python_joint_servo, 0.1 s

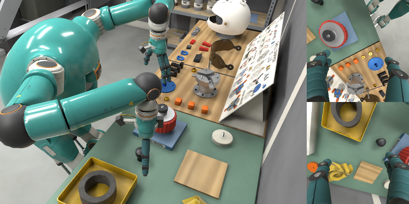R joints 111 101 -70 110 108 -95 -64, 447 -376 192, 1 1 -100, -17 98 1, 126, tips 0 -75 146, 12 74 147, -12 74 147. L joints 129 46 -67 104 -70 100 -137, 417 12 229, 1 1 -100, -68 73 1, 126, tips 0 75 145, 12 -74 147, -12 -74 147. Torso joints 378. Base. Camera 529 -891 800, -10 77 -63, 99 16 4
right.servo_j([1.945, 1.770, -1.219, 1.913, 1.888, -1.666, -1.116])
right.gripper.move(0.126)
right.move_thumb(0.000, -0.075, 0.146)
right.move_index(0.012, 0.074, 0.147)
right.move_middle(-0.012, 0.074, 0.147)
left.servo_j([2.258, 0.804, -1.173, 1.820, -1.222, 1.744, -2.389])
left.gripper.move(0.126)
left.move_thumb(0.000, 0.075, 0.145)
left.move_index(0.012, -0.074, 0.147)
left.move_middle(-0.012, -0.074, 0.147)
torso.move(0.378)
base.move(0.000, 0.000, 0.000)

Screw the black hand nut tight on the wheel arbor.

finish()
